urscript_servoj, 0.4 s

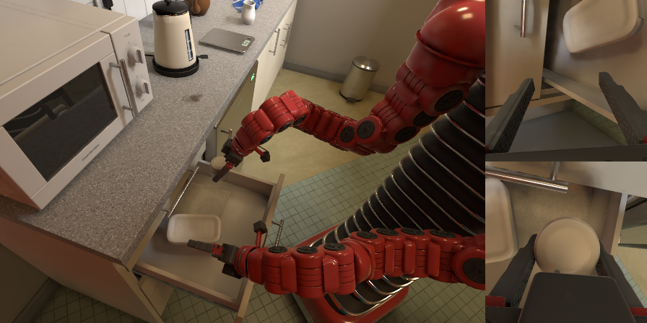R joints 17 9 31 32 62 -38 53, 551 -382 801, 34 -26 -91, -63 -78 -1, 61. L joints 15 11 -28 18 -6 -26 58, 688 -156 797, 43 -66 -61, -61 29 -74, 80. Torso joints 572. Camera 778 104 1466, -36 -56 -75, -89 44 9
servoj([0.2959, 0.1588, 0.5465, 0.5582, 1.0855, -0.6630, 0.9199]) # right
rq_move(60) # right
servoj([0.2684, 0.1861, -0.4821, 0.3096, -0.1041, -0.4535, 1.0167]) # left
rq_move(0) # left
set_torso([0.572])

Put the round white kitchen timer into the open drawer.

servoj([0.0994, 0.0768, 0.5268, 0.4991, 0.8115, -0.5762, 0.8918]) # right
rq_move(91) # right
